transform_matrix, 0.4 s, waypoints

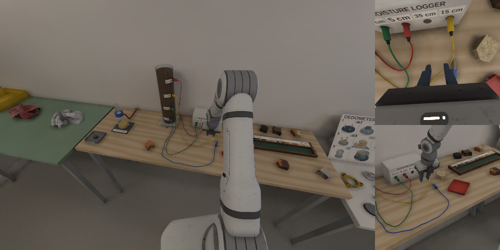R 650 -103 62, 28 -10 -96, -35 -93 0, 30. Camera 6 139 755, 73 -10 -67, -13 -99 0
matrix: 0.893 -0.355 0.277 0.650 -0.340 -0.935 -0.102 -0.103 0.295 -0.003 -0.955 0.062; gripper: 0.030

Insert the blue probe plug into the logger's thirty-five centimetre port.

matrix: 0.878 -0.395 0.272 0.604 -0.376 -0.919 -0.121 -0.138 0.298 0.004 -0.955 0.048
